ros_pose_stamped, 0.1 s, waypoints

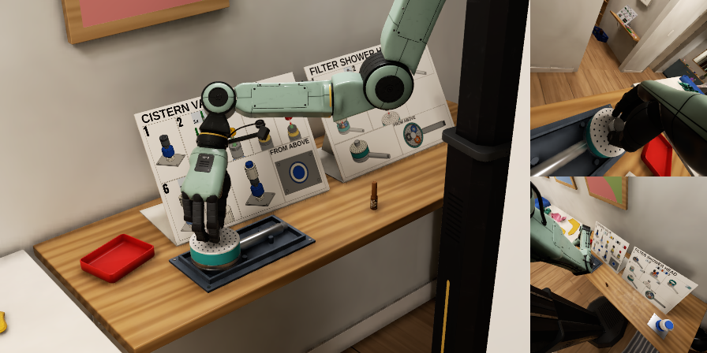R 183 491 88, 0 0 -100, -72 69 0, 31, tips 20 31 149, 30 81 150, 8 81 150, -13 48 80. Base. Camera -1078 979 908, 80 -38 -46, -45 -89 -4
pose: {position: {x: 0.1830, y: 0.4910, z: 0.0884}, orientation: {x: -0.392, y: 0.920, z: 0.000, w: 0.001}}
gripper: {position: 0.0305}
thumb: {thumb_x: 0.0197, thumb_y: 0.0315, thumb_z: 0.1486}
index: {index_x: 0.0305, index_y: 0.0813, index_z: 0.1501}
middle: {middle_x: 0.0079, middle_y: 0.0810, middle_z: 0.1497}
ring: {ring_x: -0.0134, ring_y: 0.0483, ring_z: 0.0795}
base: {forward: 0.0000, left: 0.0000, turn_left: 0.000}

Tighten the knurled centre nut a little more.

pose: {position: {x: 0.1831, y: 0.4905, z: 0.0888}, orientation: {x: -0.678, y: 0.735, z: -0.003, w: -0.001}}
gripper: {position: 0.0310}
thumb: {thumb_x: 0.0198, thumb_y: 0.0312, thumb_z: 0.1486}
index: {index_x: 0.0305, index_y: 0.0815, index_z: 0.1502}
middle: {middle_x: 0.0082, middle_y: 0.0816, middle_z: 0.1503}
ring: {ring_x: -0.0134, ring_y: 0.0483, ring_z: 0.0789}
base: {forward: 0.0007, left: 0.0000, turn_left: 0.000}
